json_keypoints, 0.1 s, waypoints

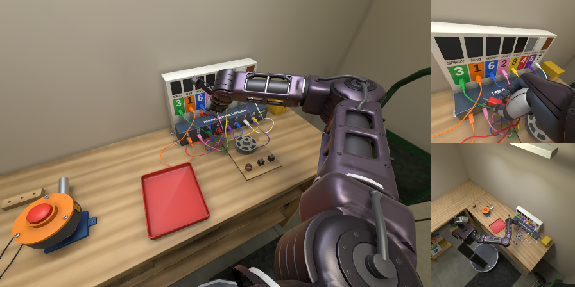R 547 -318 173, 33 33 -89, 53 -84 -12, 2, tips 15 28 104, 15 48 106, 6 38 53, -9 36 47, -18 35 43. Base. Head -37 46. Camera 115 -26 551, 56 -43 -71, -60 -80 1
{"arm": {"points": [507.8, -357.4, 279.0, 541.2, -308.4, 174.1, 552.8, -326.9, 171.5], "thumb": [14.9, 28.3, 104.3], "index": [15.4, 48.0, 105.7], "middle": [5.6, 37.7, 53.0], "ring": [-8.8, 35.7, 47.3], "little": [-18.3, 34.9, 43.0]}, "base": [0.0, 0.0, 0.000], "head": [-0.644, 0.803]}

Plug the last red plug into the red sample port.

{"arm": {"points": [498.1, -398.5, 276.6, 544.8, -355.6, 174.2, 551.8, -374.8, 171.4], "thumb": [17.3, 48.3, 96.3], "index": [16.9, 28.4, 96.9], "middle": [5.6, 37.8, 52.9], "ring": [-9.0, 35.9, 47.3], "little": [-17.8, 34.1, 43.6]}, "base": [0.1, -0.5, 0.000]}
